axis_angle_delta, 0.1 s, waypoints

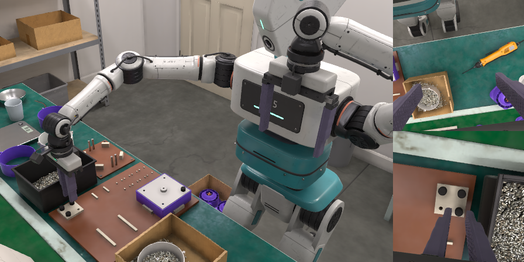R 569 -420 62, 0 0 -100, 2 -100 0, 24. L 321 169 448, 0 0 -100, 0 100 0, 128. Base. Camera 997 519 928, -61 -57 -54, -69 72 3

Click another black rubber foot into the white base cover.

right position: -0.1 -0.1 -1.9; rotation: -0.54 -0.24 -0.81 0.4
left position: 0.1 0.0 0.0
base: 0.0 0.0 0.1
